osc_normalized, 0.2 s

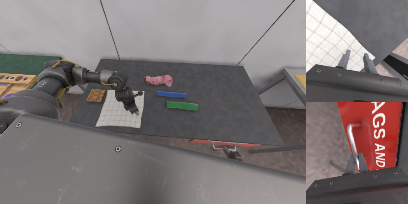R 302 -498 685, 76 11 -64, 64 9 76, 12. L 386 191 872, 2 -17 -99, -78 -61 9, 40. Base. Head 12 60. Camera 116 13 1523, 49 10 -87, 21 -98 0

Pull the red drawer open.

[0.000, 0.000, 0.000, 0.000, 0.000, 0.000, 1.00, 0.000, 0.000, 0.000, 0.000, 0.000, 0.000, 0.27, 0.000, 0.000, 0.000, 0.000, 0.000]
